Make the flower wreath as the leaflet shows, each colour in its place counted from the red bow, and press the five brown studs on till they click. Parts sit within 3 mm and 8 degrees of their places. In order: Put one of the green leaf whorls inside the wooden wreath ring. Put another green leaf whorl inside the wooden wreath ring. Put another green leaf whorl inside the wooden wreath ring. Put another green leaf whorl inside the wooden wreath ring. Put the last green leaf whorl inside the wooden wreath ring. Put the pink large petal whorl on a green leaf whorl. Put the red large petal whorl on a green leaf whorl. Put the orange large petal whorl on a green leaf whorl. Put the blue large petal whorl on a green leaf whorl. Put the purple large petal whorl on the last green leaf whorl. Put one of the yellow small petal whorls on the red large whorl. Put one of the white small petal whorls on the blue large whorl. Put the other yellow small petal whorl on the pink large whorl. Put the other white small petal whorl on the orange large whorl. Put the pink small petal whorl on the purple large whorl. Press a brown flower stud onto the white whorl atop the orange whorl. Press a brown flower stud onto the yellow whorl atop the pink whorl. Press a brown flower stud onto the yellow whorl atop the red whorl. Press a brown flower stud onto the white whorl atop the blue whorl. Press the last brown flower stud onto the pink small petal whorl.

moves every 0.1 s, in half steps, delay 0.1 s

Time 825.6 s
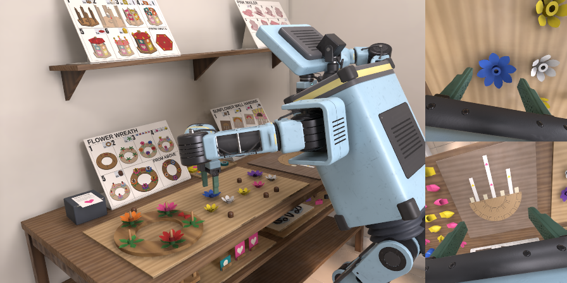C515 R607586681500600500430500428110e682529663 L490644590500600500547500411081e481579514

L500500500
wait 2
L498504499
L500512500500502500500
L500520500
L500524500
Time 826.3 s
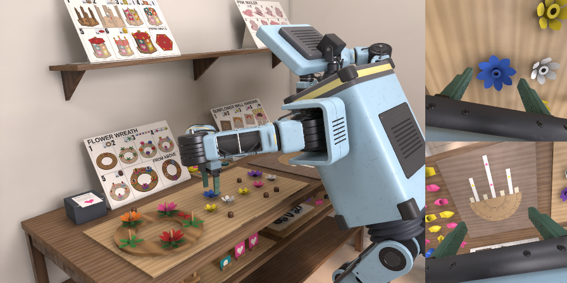C515 R607586681500600500430500428110e682529663 L490645590500600500547500412081e481579514

L500520500
L499512502
L500506500
hold
hold
